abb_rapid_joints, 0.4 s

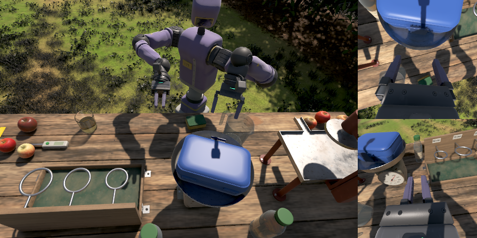R joints 105 8 -90 87 -144 41 68, 483 155 267, 73 63 -27, 66 -75 0, 16. L joints 137 73 -94 96 80 -99 43, 385 364 309, 52 23 -82, 42 -91 1, 68. Torso joints 344. Camera 827 511 765, -52 -39 -76, -66 75 6
T_ROB_R: MoveAbsJ [104.8,8.4,-89.7,86.8,-144.0,41.1,67.9], vmax, fine, tool0;
T_ROB_R: g_MoveTo 15.8;
T_ROB_L: MoveAbsJ [137.0,72.7,-94.2,95.9,80.5,-99.2,42.9], vmax, fine, tool0;
T_ROB_L: g_MoveTo 68.0;
Set_torso [344.3];

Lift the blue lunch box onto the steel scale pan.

Stop;
